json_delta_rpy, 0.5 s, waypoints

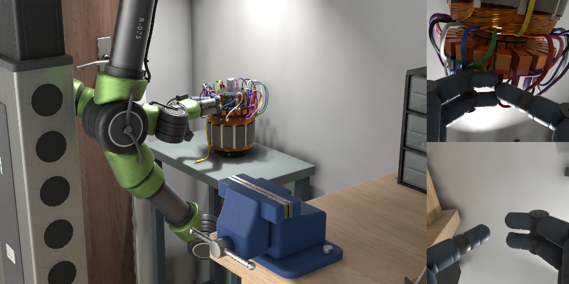R 391 -283 -2, 100 7 0, -7 100 1, 14, tips 0 -16 130, 12 15 131, -12 15 131. L 472 161 169, 98 18 4, -18 98 -4, 0, tips 0 7 128, 12 -8 131, -12 -6 130. Base. Camera -618 -1354 672, 55 77 -32, 81 -59 -1

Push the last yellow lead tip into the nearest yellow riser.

{"right": {"position": {"x": -0.5, "y": -0.1, "z": 0.2}, "thumb": {"thumb_x": 0.0, "thumb_y": 0.1, "thumb_z": 0.1}, "index": {"index_x": 0.0, "index_y": -0.1, "index_z": 0.1}, "middle": {"middle_x": 0.0, "middle_y": 0.1, "middle_z": 0.1}}, "left": {"position": {"x": -28.0, "y": -5.1, "z": 3.9}, "rotation": {"roll": -0.1, "pitch": -0.1, "yaw": 0.0}, "grip": 0.11, "thumb": {"thumb_x": 0.0, "thumb_y": 9.3, "thumb_z": 1.4}, "index": {"index_x": 0.0, "index_y": -7.0, "index_z": -1.0}, "middle": {"middle_x": 0.0, "middle_y": -9.8, "middle_z": 0.7}}, "base": {"forward": -0.1, "left": 0.0, "turn_left": 0.0}}
